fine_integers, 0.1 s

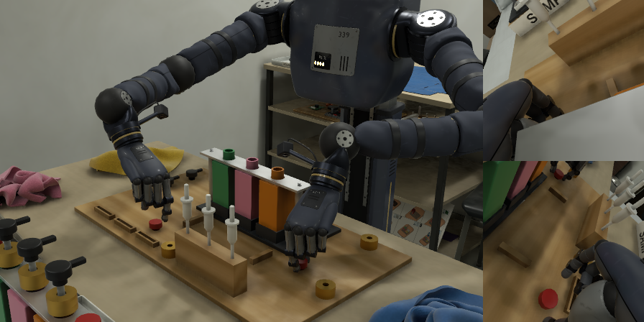R 674 -79 854, 0 0 -100, 18 98 0, 35, tips 15 12 125, 15 81 125, 6 44 74, -10 40 66, -22 39 59. L 628 237 826, 0 0 -100, -100 -8 0, 10, tips 15 -28 124, 16 -62 125, 6 -44 65, -10 -40 57, -21 -40 52. Base. Camera 1445 732 1371, -74 -57 -35, -61 79 0
67387,-7901,85381,2863,31280,28,3549,1531,1169,12452,1536,8076,12534,618,4360,7384,-975,4025,6622,-2153,3872,5927,62824,23692,82644,-23017,21346,14,1019,1506,-2784,12402,1577,-6209,12516,630,-4399,6483,-952,-4040,5735,-2105,-3999,5219,0,0,0

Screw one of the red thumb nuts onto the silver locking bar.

67373,-7900,85401,2863,31280,30,3529,1542,1124,12448,1538,8145,12534,619,4361,7394,-981,4025,6636,-2053,3885,5946,62841,23698,83123,-23017,21346,14,0,2001,-6559,10697,2258,-2610,10618,625,-4397,6360,-1051,-4128,5663,-2065,-4004,5216,0,0,0
